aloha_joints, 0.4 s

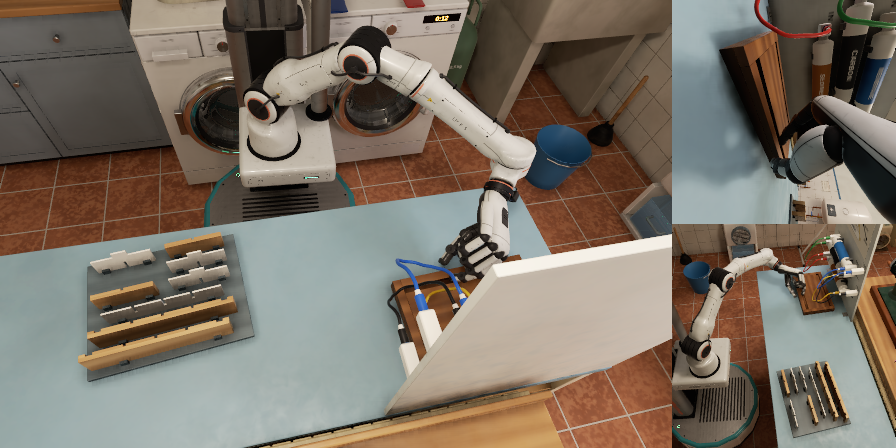R joints -56 43 71 -96 96 29, 615 397 839, 21 -72 -66, 98 12 17, 11, tips 22 43 177, 26 91 178, 2 60 104, -15 57 94, -30 56 85. Torso joints 313. Camera 1043 23 1733, -54 11 -84, 13 99 5
[-0.978, 0.750, 1.231, -1.671, 1.671, 0.503, 0.08, 0.022, 0.043, 0.177, 0.026, 0.091, 0.178, 0.002, 0.060, 0.104, -0.015, 0.057, 0.094, -0.030, 0.056, 0.085, 0.313]

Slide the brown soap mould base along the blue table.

[-0.988, 0.721, 1.284, -1.668, 1.671, 0.527, 0.08, 0.022, 0.043, 0.177, 0.021, 0.089, 0.177, 0.000, 0.062, 0.105, -0.015, 0.057, 0.094, -0.030, 0.056, 0.085, 0.313]
